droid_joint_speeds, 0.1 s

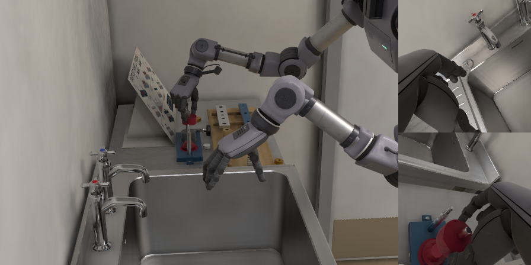R joints 35 18 70 48 -85 -56, 612 -334 142, 1 2 -100, 61 79 2, 31, tips 14 14 124, 23 74 126, 5 45 63, -12 43 56, -28 40 51. L joints 17 40 115 37 -89 16, 521 424 293, 0 0 -100, -100 0 0, 96, tips 15 12 123, 26 -105 124, 5 -106 125, -16 -106 122, -40 -102 103. Torso joints 588. Base. Camera 634 1609 923, -3 -92 -40, -100 4 -3

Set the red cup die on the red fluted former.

[0.06, -0.07, -0.59, -0.01, 0.37, -0.38, 0.84, 0.000, 0.000, 0.000, 0.000, 0.000, 0.000, 0.000, 0.000, 0.000, 0.000, 0.000, 0.000, 0.000, 0.000, 0.000, 0.00, 0.00, 0.00, 0.00, 0.00, 0.00, 0.00, 0.000, 0.000, 0.000, 0.000, 0.000, 0.000, 0.000, 0.000, 0.000, 0.000, 0.000, 0.000, 0.000, 0.000, 0.000, 0.000, 0.000, 0.000, 0.00]
